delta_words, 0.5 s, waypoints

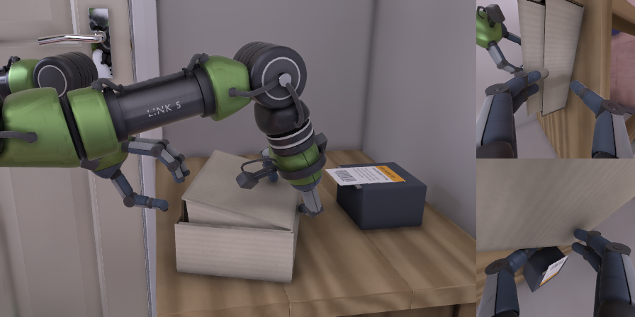R 85 295 704, 6 70 71, -50 -59 63, 51, tips 0 -34 145, 12 36 146, -12 33 147. L -111 302 727, 85 50 -18, -49 87 9, 47, tips 0 32 145, 12 -31 147, -12 -34 147. Base. Camera 377, 0 33 95, 100 0 0

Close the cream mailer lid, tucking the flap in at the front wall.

R left 23 down 8 away 24 tipnear 1 ccw 5 close 3t500501500i500493500m500500500 L left 8 up 35 away 81 tipaway 1 ccw 4 tipleft 2 close 26t500487500i500513500m500514500 B500500500
